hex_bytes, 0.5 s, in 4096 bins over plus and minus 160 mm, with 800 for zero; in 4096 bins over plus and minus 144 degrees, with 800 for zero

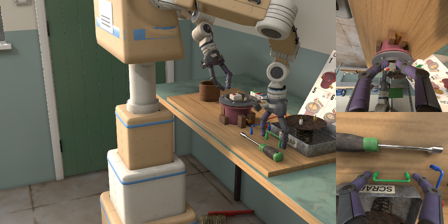R 347 554 1269, 0 100 0, -37 0 93, 97, tips 0 -57 146, 0 56 147. L 216 448 1540, 35 82 -45, 79 0 61, 13, tips 0 16 146, 0 -14 147. Base. Camera 591, 0 34 94, 100 1 0

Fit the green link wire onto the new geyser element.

8008008008008008005328008458048007AE800809800803800800800FF98007B2800800859802800800800
